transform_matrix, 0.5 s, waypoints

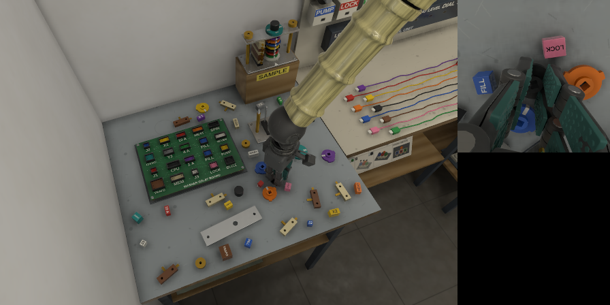R 630 -168 844, -1 0 -100, -7 100 0, 15. Base. Camera 396 245 1679, 39 -38 -84, -71 -70 -2
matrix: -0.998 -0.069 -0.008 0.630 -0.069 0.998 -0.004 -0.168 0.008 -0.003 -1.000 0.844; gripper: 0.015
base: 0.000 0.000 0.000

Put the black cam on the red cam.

matrix: -1.000 -0.017 -0.005 0.635 -0.017 1.000 -0.003 -0.176 0.005 -0.003 -1.000 0.916; gripper: 0.009
